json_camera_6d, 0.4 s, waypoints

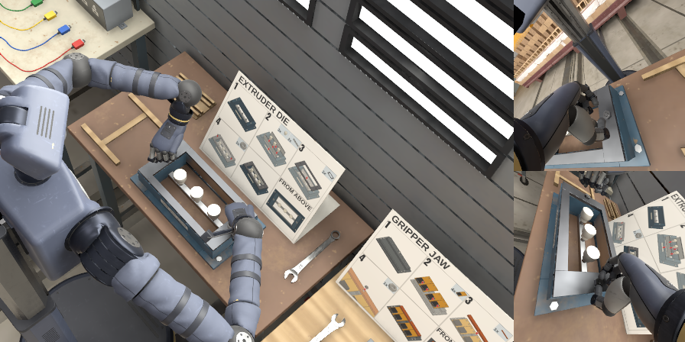R -67 159 1929, -5 49 87, -20 -86 47, 4, tips 18 33 106, 19 60 107, 7 43 71, -10 40 63, -21 39 57. L -267 -49 1999, -5 50 87, 57 -70 43, 16, tips 17 -25 107, 17 -69 108, 6 -43 74, -10 -40 66, -21 -39 60. Base. Camera 2677, 6 -49 -87
{"right": {"position": [-0.067, 0.159, 1.929], "rotation": [-0.978, 0.151, -0.144, -0.202, -0.858, 0.473], "gripper": 0.004, "thumb": [0.018, 0.033, 0.106], "index": [0.019, 0.060, 0.107], "middle": [0.007, 0.043, 0.071], "ring": [-0.010, 0.040, 0.063], "little": [-0.021, 0.039, 0.057]}, "left": {"position": [-0.267, -0.049, 1.999], "rotation": [-0.819, -0.518, 0.245, 0.571, -0.697, 0.434], "gripper": 0.016, "thumb": [0.017, -0.025, 0.107], "index": [0.017, -0.069, 0.108], "middle": [0.006, -0.043, 0.074], "ring": [-0.010, -0.040, 0.066], "little": [-0.021, -0.039, 0.060]}, "base": [0.000, 0.000, 0.000]}

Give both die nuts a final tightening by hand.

{"right": {"position": [-0.067, 0.161, 1.929], "rotation": [-0.998, -0.056, -0.025, 0.036, -0.868, 0.495], "gripper": 0.000, "thumb": [0.020, 0.052, 0.095], "index": [0.023, 0.040, 0.095], "middle": [0.007, 0.043, 0.066], "ring": [-0.010, 0.040, 0.059], "little": [-0.021, 0.040, 0.053]}, "left": {"position": [-0.267, -0.049, 1.999], "rotation": [-0.819, -0.518, 0.245, 0.571, -0.697, 0.434], "gripper": 0.016, "thumb": [0.018, -0.025, 0.107], "index": [0.017, -0.069, 0.108], "middle": [0.006, -0.044, 0.074], "ring": [-0.010, -0.040, 0.066], "little": [-0.021, -0.039, 0.060]}, "base": [0.000, 0.000, 0.001]}
